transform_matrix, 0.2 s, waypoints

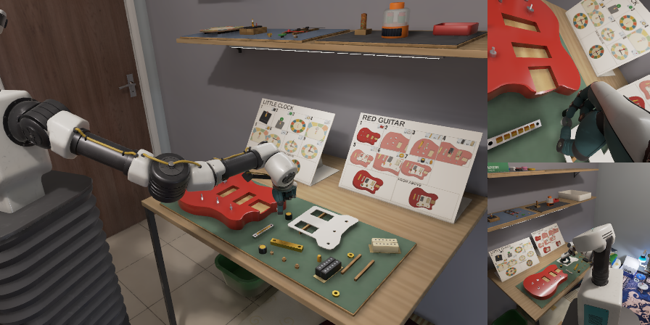R 422 -625 852, 0 -2 -100, 95 32 0, 9, tips 17 25 107, 19 54 109, 7 45 63, -10 43 56, -22 41 50. Base. Camera -557 -1007 1504, 81 42 -41, 42 -90 -8
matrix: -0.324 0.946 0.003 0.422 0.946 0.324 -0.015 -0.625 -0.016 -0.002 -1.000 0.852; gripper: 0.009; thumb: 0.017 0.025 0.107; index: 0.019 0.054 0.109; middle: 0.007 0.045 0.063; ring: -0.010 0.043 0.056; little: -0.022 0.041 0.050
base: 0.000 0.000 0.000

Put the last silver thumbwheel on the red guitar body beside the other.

matrix: -0.401 0.915 0.039 0.435 0.909 0.403 -0.108 -0.601 -0.115 -0.008 -0.993 0.888; gripper: 0.000; thumb: 0.016 0.028 0.105; index: 0.020 0.047 0.104; ring: -0.010 0.044 0.055
